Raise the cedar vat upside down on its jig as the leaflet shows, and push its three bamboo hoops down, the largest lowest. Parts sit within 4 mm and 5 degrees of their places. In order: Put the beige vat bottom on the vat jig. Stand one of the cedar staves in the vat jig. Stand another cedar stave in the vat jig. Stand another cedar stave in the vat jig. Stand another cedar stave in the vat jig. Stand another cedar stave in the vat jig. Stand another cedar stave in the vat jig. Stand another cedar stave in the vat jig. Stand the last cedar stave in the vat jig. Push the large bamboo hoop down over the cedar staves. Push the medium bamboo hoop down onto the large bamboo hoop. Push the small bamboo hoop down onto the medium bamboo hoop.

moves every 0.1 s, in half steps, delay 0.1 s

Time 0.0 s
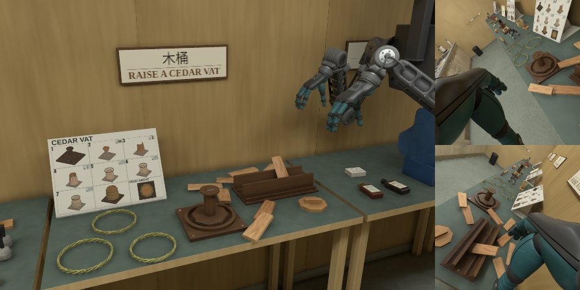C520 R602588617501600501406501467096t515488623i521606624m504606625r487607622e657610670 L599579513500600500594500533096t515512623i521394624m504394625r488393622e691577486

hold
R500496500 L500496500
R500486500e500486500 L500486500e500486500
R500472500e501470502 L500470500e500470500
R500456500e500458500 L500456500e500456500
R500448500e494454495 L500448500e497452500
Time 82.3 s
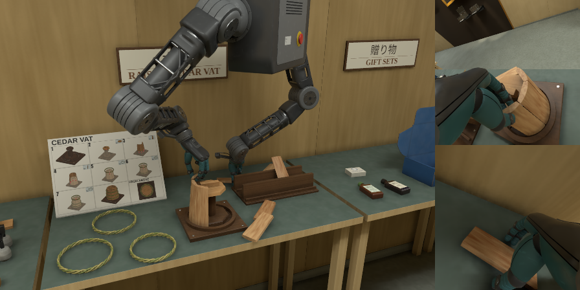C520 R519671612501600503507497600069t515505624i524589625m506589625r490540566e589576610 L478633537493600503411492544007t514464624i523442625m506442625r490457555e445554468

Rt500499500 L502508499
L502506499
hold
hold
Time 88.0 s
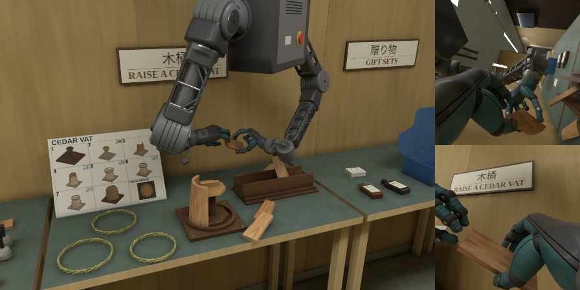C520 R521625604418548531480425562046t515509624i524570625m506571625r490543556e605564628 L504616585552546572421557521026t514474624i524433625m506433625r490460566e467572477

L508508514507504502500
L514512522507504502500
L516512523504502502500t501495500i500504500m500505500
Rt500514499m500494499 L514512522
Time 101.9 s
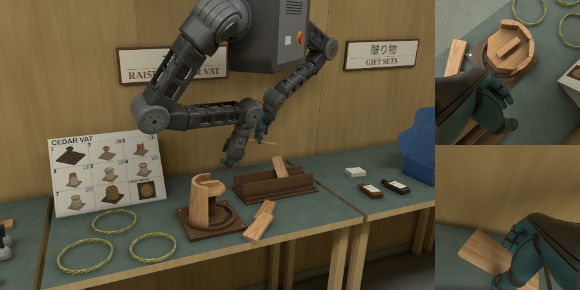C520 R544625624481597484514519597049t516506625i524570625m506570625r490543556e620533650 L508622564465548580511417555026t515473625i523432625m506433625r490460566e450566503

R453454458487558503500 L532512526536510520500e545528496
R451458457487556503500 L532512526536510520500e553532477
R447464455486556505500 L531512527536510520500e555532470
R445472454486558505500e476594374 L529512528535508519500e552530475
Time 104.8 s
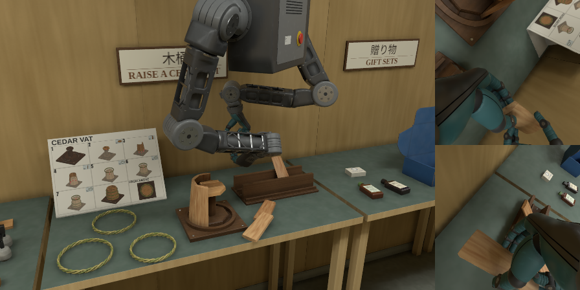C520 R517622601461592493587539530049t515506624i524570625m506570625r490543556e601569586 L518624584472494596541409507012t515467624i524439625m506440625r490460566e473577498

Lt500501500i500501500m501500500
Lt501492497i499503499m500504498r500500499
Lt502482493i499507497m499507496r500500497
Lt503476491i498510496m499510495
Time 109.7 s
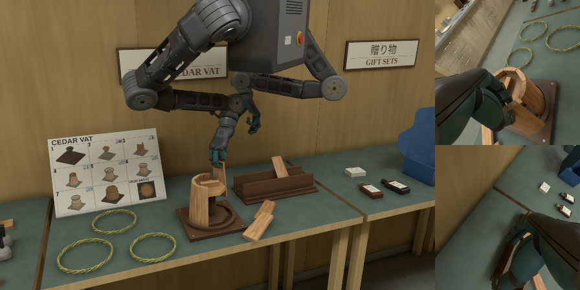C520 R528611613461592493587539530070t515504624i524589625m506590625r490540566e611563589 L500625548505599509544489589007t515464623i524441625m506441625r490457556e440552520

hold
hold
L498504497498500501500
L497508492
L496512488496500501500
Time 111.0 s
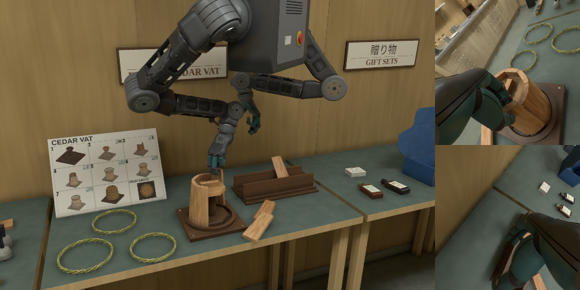C520 R528611613461592493587539530070t515504624i524589625m506590625r490540566e612563589 L498630544503600505544494590007t515464623i524441625m506441625r490457556e440553519

L500502500
L500506500500498500500
L500510500
L500510500500498500500
L499510498
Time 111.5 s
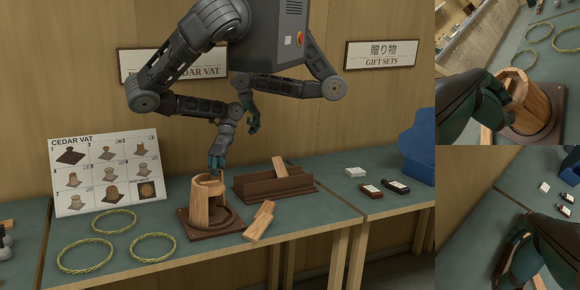C520 R528611613461592493587539530070t515504624i524589625m506590625r490540566e612563589 L498631544503600505543494590007t515464623i524441625m506441625r490457556e441553518

L499510498
L499510498502500499500
L500510497
L499510496502500499500
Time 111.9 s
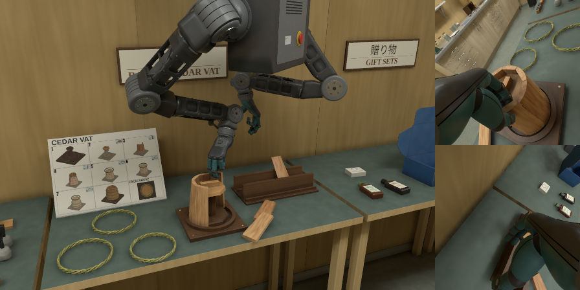C520 R528611613461592493587539530070t515504624i524589625m506590625r490540566e612563589 L498633544503600506542494590007t515464623i524441625m506441625r490457556e441554518

L499510498502500499500
L499508498
Lt502480492m500510495
hold
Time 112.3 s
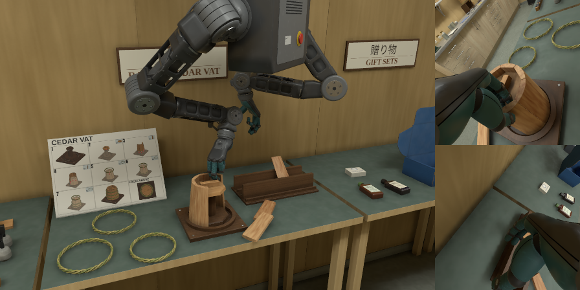C520 R528611613461592493587539530070t515504624i524589625m506590625r490540566e612563589 L498635544504600506542493590007t515464623i524441625m506441625r490457556e441554517

hold
R510506503496494501500t500512500i500487500m500488500 Lt501489497i499506498m499505498
R520516507491486502500 L500500503t499500500i499500500m499500500
R537530515484474502500t500511500i500488500m500488500 L501498502t500502500i500498500m500498500
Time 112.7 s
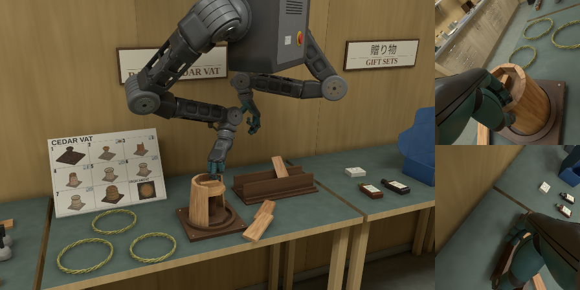C520 R530613613461591489585541532052t515513624i524579625m506580625r490540566e614561590 L498635544504600506542493590009t515465624i524441625m506441625r490457556e441554517

R549542521477464503500t500510500i500488500m500488500 L501494502t500503500i500495500m500496500
R558548523472456504500t500509500i500495500m500490500 L500484500t500503500m500496500
R563550522472452504500t500509500i500495500m500495500e553446563 L499476498t500500499i500499500m500499500
R558546523474450505500t500503500m500497500e547446567 L498470497t500504500i500497500m500496500r500501504
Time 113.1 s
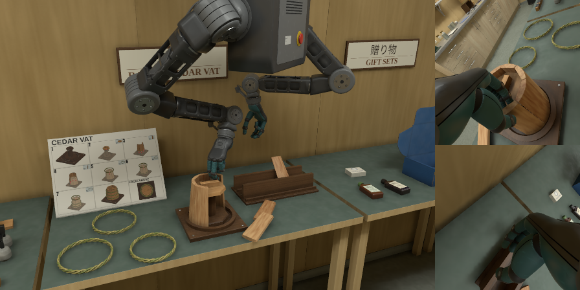C520 R541622616466586462573550547030t515524625i524570625m506569625r490540566e625552600 L498632544504600507542492590016t515468624i524437625m506437625r490457556e440553517

R553540523478448507500i500499500m500499500e537450568 L498468497t500505500i500496500m500496500r500502506
R543532517483448508500t500504499i500497499m500496499r500500499e528454562 L499478498t500505501r500502508
R537526515487446510500t500501500i500499500m501500500r500500499
R533522513489444511500t500504499i500498500m500499500 Lr500500504
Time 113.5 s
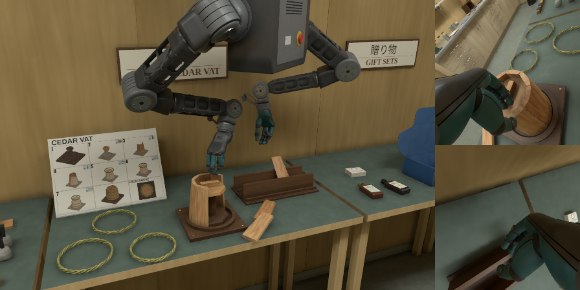C520 R549628619477579443554559560025t515526624i524567625m506566625r490540566e631542613 L498628543504600506542492590024t515473624i524433625m506433625r490460563e439552517

R533522513490444513500t500499500i500501500m500501500r500500501 L500500500r500500502
R531524511490446513500m500501500r500500501
R530526512490446513500i500501500
R527526512490444513500e496470564
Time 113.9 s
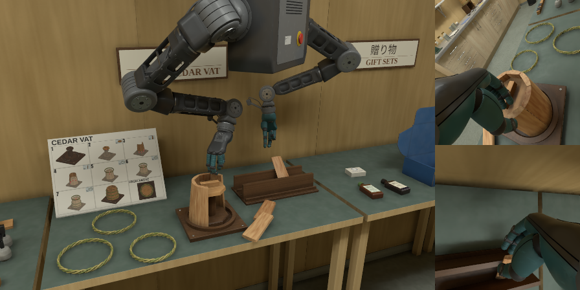C520 R557632621495573431522568570026t515526624i524567625m507567625r490540566e632535624 L498628543504600506542492590025t515473624i524433625m506433625r490460566e439552517

R526526508491444512500e490474563
R522528506491448512500e486480557
R518528504491452512500
R512522506493464508500
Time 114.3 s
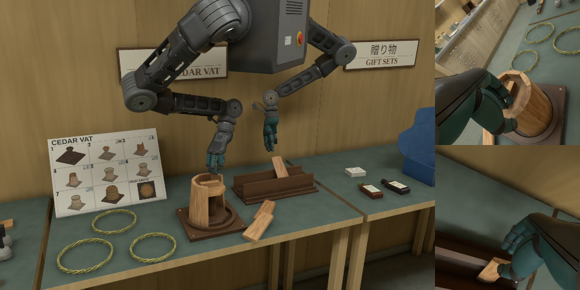C520 R563638622518568429486573566026t515526624i524568625m507567625r490540566e630531636 L498628543504600506542493590025t515473624i524433625m506433625r490460566e439551517

R508516504496476505500
R503508500497488502500
hold
R500500500500500500500
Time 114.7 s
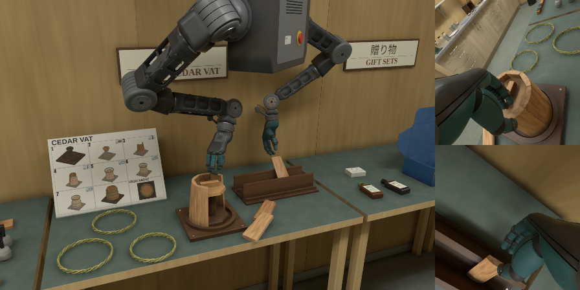C520 R564640623524567430477575563026t515526624i524568625m507567625r490540566e628531639 L498628543504600506542493590025t515473624i524433625m506433625r490460566e439552517

hold
hold
R501502494
R500506487
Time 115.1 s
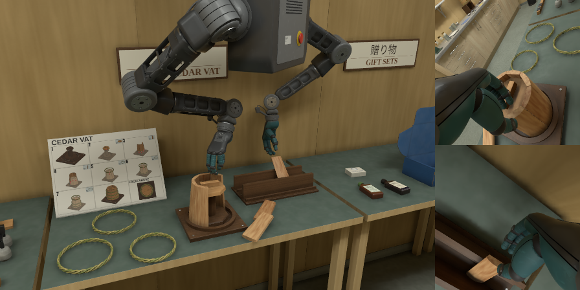C520 R564640623524567430477574563026t515526624i524568625m507567625r490540566e628531638 L498628543504600506542493590025t515473624i524433625m506433625r490460566e439552517

R500514477
R503518475
R505520474
R507518477
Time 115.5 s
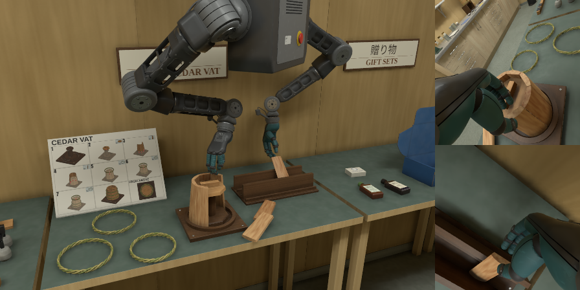C520 R564643618524567430477574563026t515526624i524568625m507567625r490540566e628534635 L498628543504600506542493590025t515473624i524433625m506433625r490460566e439552517

R505516484
R504510489
R502506496
hold
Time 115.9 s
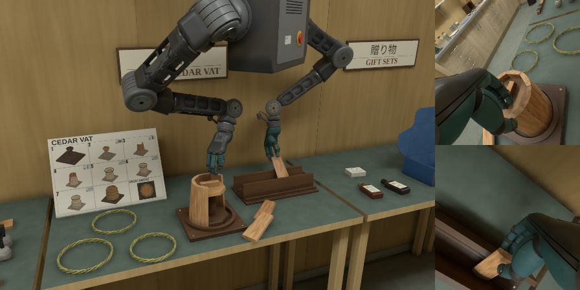C520 R565646615524567430478574563026t515526624i524568625m507567625r490540566e629535633 L498628543504600506542493590025t515473624i524433625m506433625r490460566e439552517

hold
Rt500504500i500496500m500496500
hold
Rt500504500i500496500m500496500
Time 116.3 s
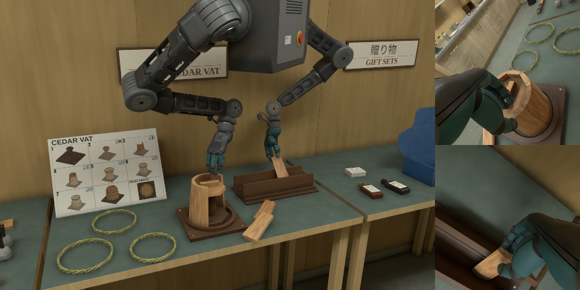C520 R566646615524567430478574563020t515529624i524565625m507565625r490540566e629535633 L498628543504600506542493590025t515473624i524433625m506433625r490460566e439552517

Rt500504500i500496500m500496500
Ri500496500m500496500
Rt500503500i500496500m500496500
Rt500503500i500495500m500495500
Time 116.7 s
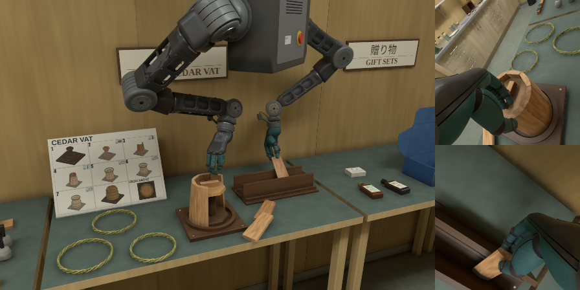C520 R566646615524567430478574563012t515533624i524560625m507560625r490540566e629535633 L498628543504600506542493590025t515473624i524433625m506433625r490460566e439552517

Rt500504500
Rt500503499i499499499m500499499
Rt501513496i499496498m499496498r500500498
Rt502521491i498491496m499492495r500500497
Rt502522491i498489496m499490495r500500497
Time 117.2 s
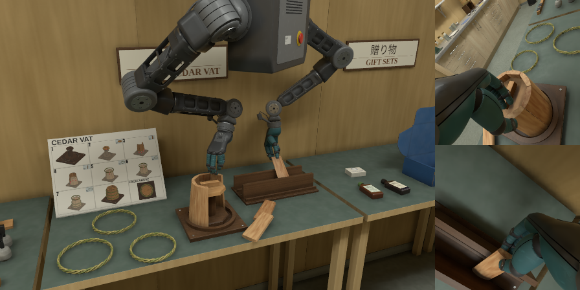C520 R566646615524567430478574563007t515536623i524558625m506558625r490540564e629535633 L498628543504600506542493590025t515473624i524433625m506433625r490460566e439552517

Ri498488496m499489495r500500497
Rr500500497
Rr500500497
Rr500500497
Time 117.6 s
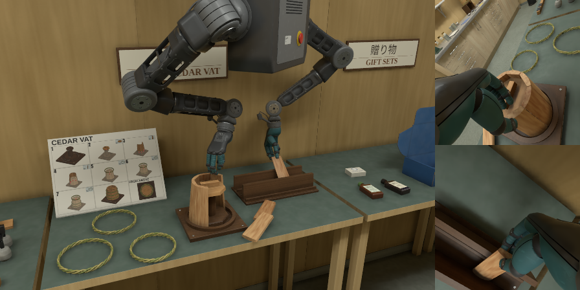C520 R566646615524567430477574563007t515535623i524558625m506558625r490540561e629535633 L498628543504600506542493590025t515473624i524433625m506433625r490460566e439552517

hold
Rr500501497
L499500498502496499500
L498500497500488500500
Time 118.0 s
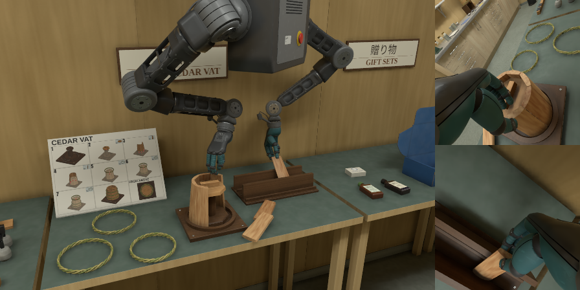C520 R566646615524567430478574563007t515535624i524558625m506558625r490541557e629535633 L497628543504600507541492591025t515473624i524433625m506433625r490460566e439551516

Rr500501499 L497498492500474500500
L494498489500460500500
L491496485499448498500
Rr500501499 L489496483499442498500
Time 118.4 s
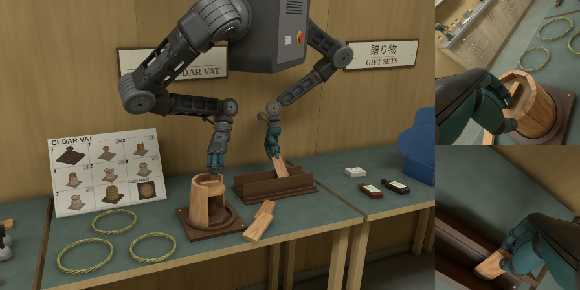C520 R566646615524567430477574563007t515535624i524558625m506558625r490542556e629535633 L496627541503600507518492598025t515473624i524433625m506433625r490460566e437552509

L492496483499440498500
L491496482499440498500
L491496485498440497500
L489496483498440497500
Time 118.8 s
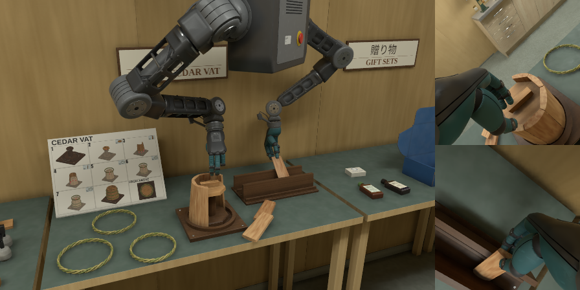C520 R566646615524567430477574563007t515535624i524558625m506558625r490543555e629535633 L494627538501600506471494595025t515473624i524433625m506433625r490460566e436552496

L489496483499440498500
L491496482499440498500
L492496483499440498500
L492496483499440498500
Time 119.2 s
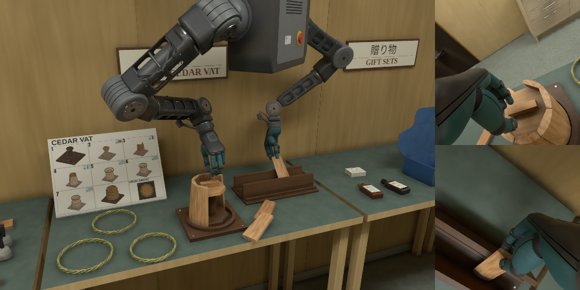C520 R566646615524567430477574563007t515535624i524558625m506558625r490543555e629535633 L492626534499600506438495578025t515473624i524433625m506433625r490460566e435550482

L489496483499440498500
L489496483499440498500
L489496483499440498500
L489496483499440498500
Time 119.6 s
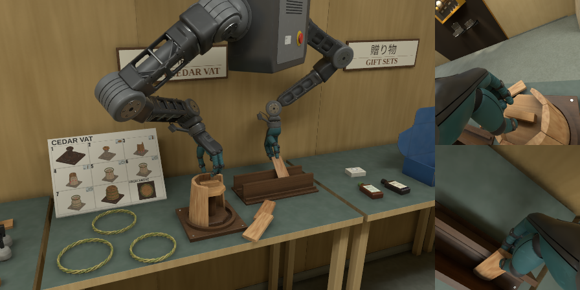C520 R566646615524567430477574563007t515535624i524558625m506558625r490543555e629535633 L490625530498600504409497541025t515473624i524433625m506433625r490460566e437545468

L489496483499440498500
L489496483499440498500
L492496483500440497500
L491496485500440497500
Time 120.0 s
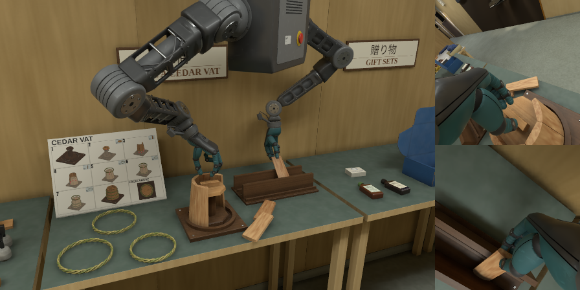C520 R566646615524567430477574563007t515535624i524558625m506558625r490543555e629535633 L488624527498600502400498505025t515473624i524433625m506433625r490460566e441539454

L489496483499440498500
L489496483499440498500
L491496482499440498500
L489496483499440498500
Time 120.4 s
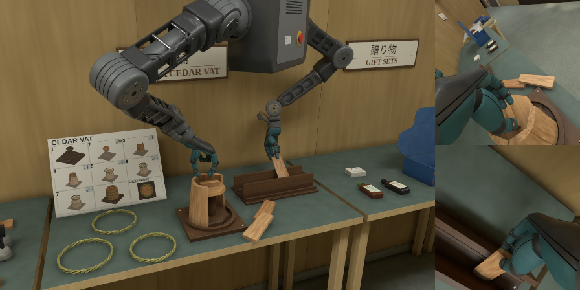C520 R566646615524567430477574563007t515535624i524558625m506558625r490543555e629535633 L486623524499600500407499464025t515473624i524433625m506433625r490460566e445530443

L488496481499440498500
L486494478499440498500
L484494472499440498500
L480492467500440500500
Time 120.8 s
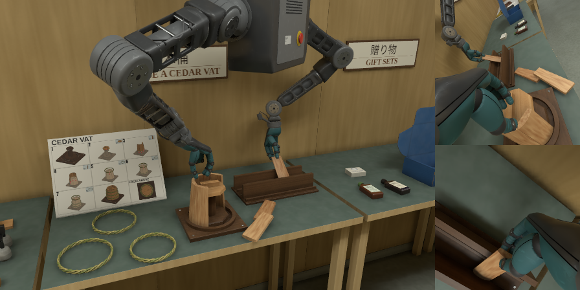C520 R566646615524567430477574563007t515535624i524558625m506558625r490543555e629535633 L482622518500600499434499425025t515473624i524433625m506433625r490460566e449520435

L478492464500442500500
L478492464500446500500
L480494467500450500500
L485494474500460500500
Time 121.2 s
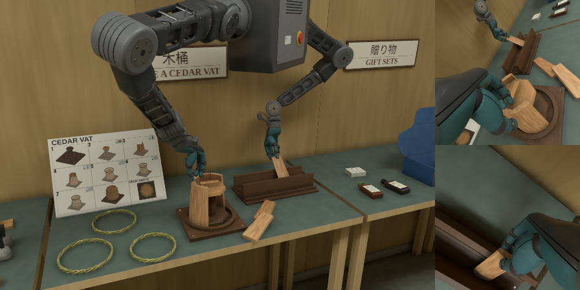C520 R566646615524567430477574563007t515535624i524558625m506558625r490543555e629535633 L478621512500600499461499408025t515473624i524433625m506433625r490460566e453509429

L487496480500468500500
L488496484501474502500
L491498485500474500500
L489496483500472500500
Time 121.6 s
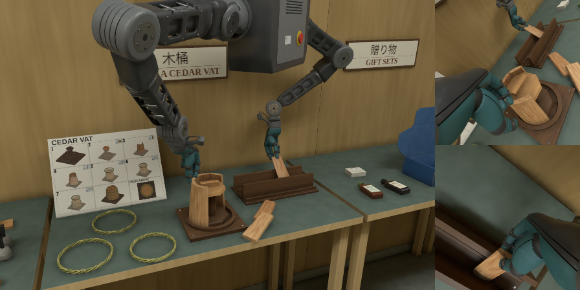C520 R566646615524567430478574563007t515535624i524558625m506558625r490543555e629535633 L476620508500600499483499401025t515473624i524433625m506433625r490460566e455504428

L487496483500470500500
L488494481500470500500
L488496481500470500500
Re502500499 L486496478500466500500e521484489
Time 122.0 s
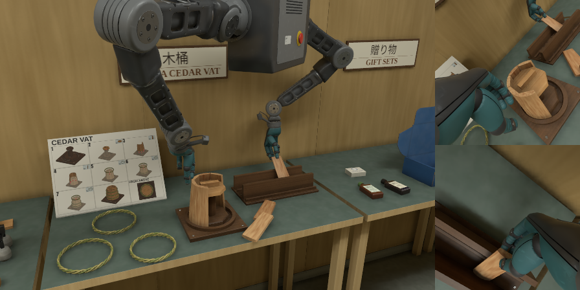C520 R566646615524567430477574563007t515535624i524558625m506558625r490543555e629535633 L474619504501600499501499400025t515473624i524433625m506433625r490460566e457500426

Rt501520492i498488495 L481494472500456500500
L481492472501454502500
L487494477500464500500
L490498487500478500500
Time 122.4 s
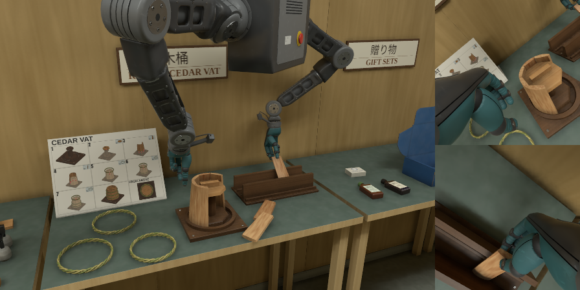C520 R566646615524567430478574563007t514535624i524557625m506558625r490543555e629535633 L470618499501600499530499405025t515473624i524433625m506433625r490460566e461497424

L495498494500490500500
L499500498
hold
hold
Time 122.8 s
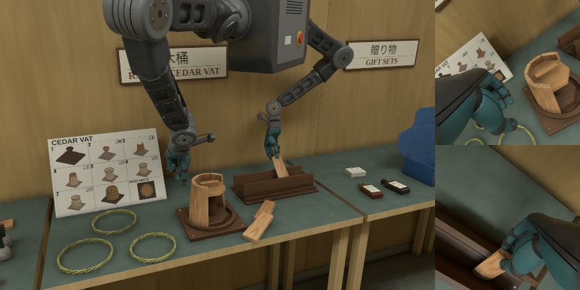C520 R566646615524567430478574563007t514535624i524557625m506558625r490543555e629535633 L470618498500600499532499405025t515473624i524433625m506433625r490460566e462497424

R498494501
R496486505
R493474508
R486462511
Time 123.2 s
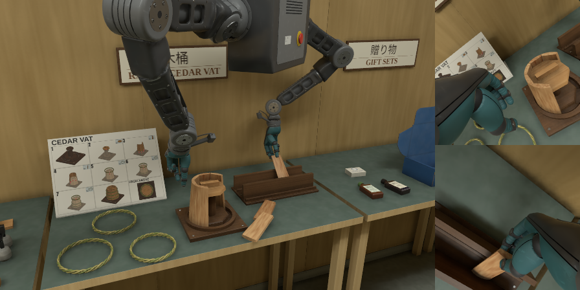C520 R565643616524567430477574563007t514535624i524557625m506558625r490543555e629534634 L470618498500600499532499405025t515473624i524433625m506433625r490460566e462497424

R469448506
R449438499
R430434481t503521492e482518516
R416434463e473538511
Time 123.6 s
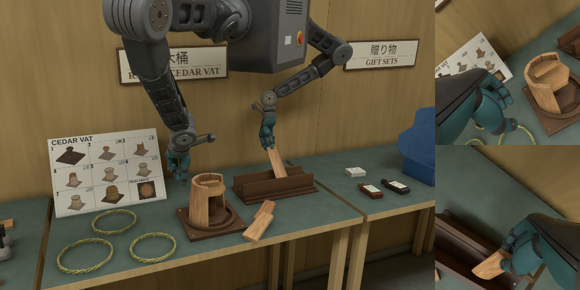C520 R556632615524567430478574563007t514535624i524557625m506558625r490543555e628533637 L470618498500600499532499405025t515473624i524433625m506433625r490460566e462497424

R412440444501494502500
R418448429502486506500
R426460421505474514500
R435468419507464520500
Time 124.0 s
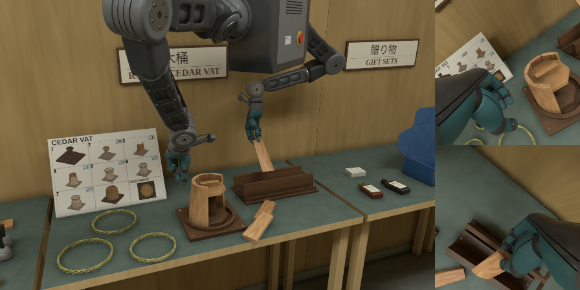C520 R538621601529571435465571562007t514535624i524557625m506558625r490543555e621546636 L470618498500600499532499405025t515473624i524433625m506433625r490460566e462497424

R445476416510456523500
R453482415511450524500
R460488412511448524500
R464490411512450526500
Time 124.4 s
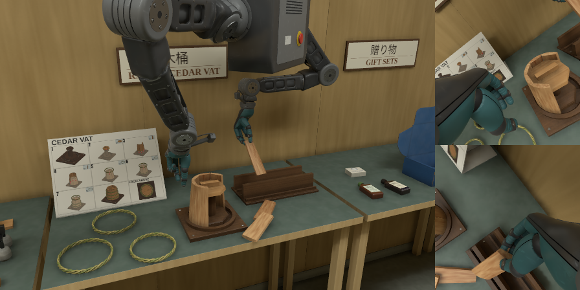C520 R530618587535579450439560552007t514535624i524557625m506558625r490543555e613557631 L470618498500600499532499405025t515473624i524433625m506433625r490460566e462497424

R468494409512450526500
R472498408511450527500
R472502408511450527500
R476504407511450524500
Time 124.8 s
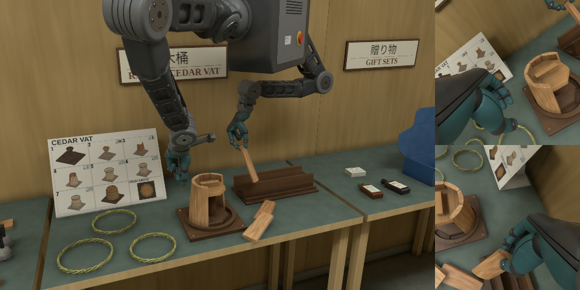C520 R523618567533590472412540527007t514535624i524557625m506558625r490543555e606565624 L470618498500600499532499405025t515473624i524433625m506433625r490460566e462497424

R476508407511450524500
R475510408512450526500
R474512411512450526500e452532474
R471514414512450526500
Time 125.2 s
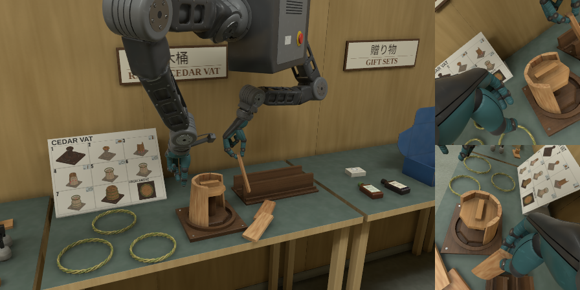C520 R517621549523597491403523496007t514535624i524557625m506558625r490543555e598571617 L470618498500600499532499405025t515473624i524433625m506433625r490460566e462497424

R467514422511452524500
R465514428509456521500
R468512449506466518500t504521492i497488495
R477508470504478512500
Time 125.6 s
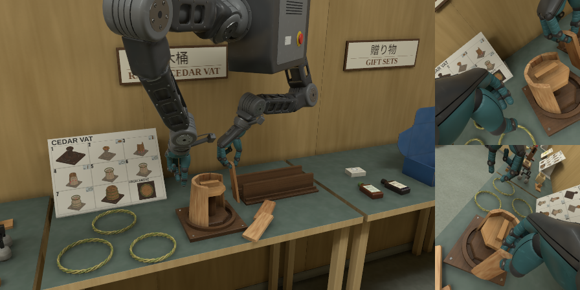C520 R511623537512599501405512472007t514535624i524557625m506558625r490543555e588576613 L470618498500600499532499405025t515473624i524433625m506433625r490460566e462497424

R490504487502488506500
hold
hold
hold
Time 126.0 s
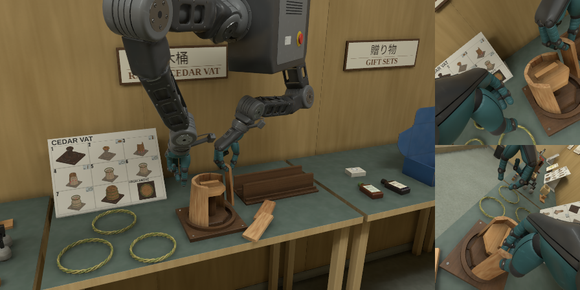C520 R510624536509600503406509467007t514535624i523557625m506558625r490543555e586577613 L470618498500600499532499405025t515473624i524433625m506433625r490460566e462497424

R497504500
R495508496499502498500
R491514495499504498500
R488518494498504501500
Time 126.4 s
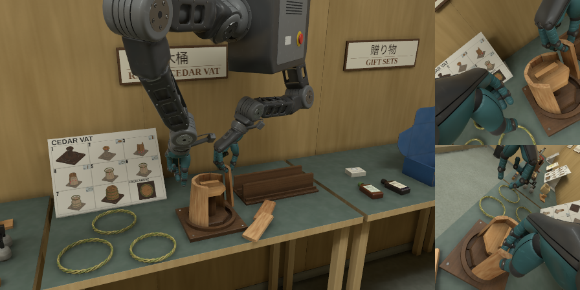C520 R509625535510600502406510468007t514535624i523557625m506558625r490543555e585577612 L470618498500600499532499405025t515473624i524433625m506433625r490460566e462497424

R489520496498504501500
R492518496
R495514496
hold
